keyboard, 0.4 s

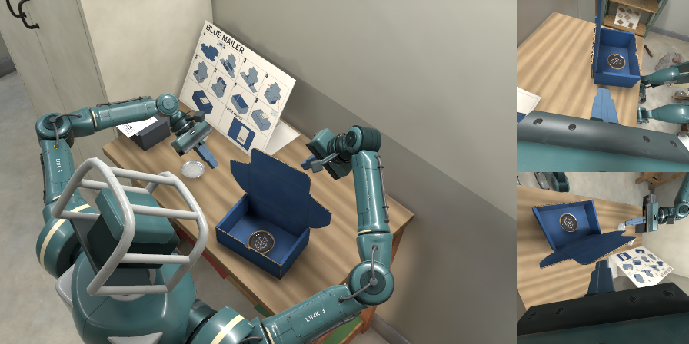R 120 1017 884, -50 79 37, -64 -62 45, 0. L -129 1178 1027, 60 66 -45, -64 6 -77, 0. Base. Camera 1340, 0 76 65, 100 0 0

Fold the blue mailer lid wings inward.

R> a24 f5 w21 L> d22 r1 w10 k1 q2
